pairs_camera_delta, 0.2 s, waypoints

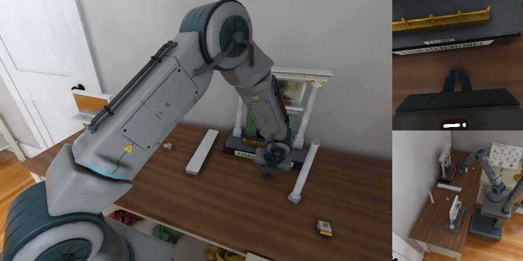R 275 156 712, 18 58 80, 92 19 -34, 14. Base. Camera 525, -2 -85 -52

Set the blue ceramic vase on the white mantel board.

position x=-1 y=-5 z=-3 grip=-14 | base forward=+0 left=+0 turn_left=+0.0
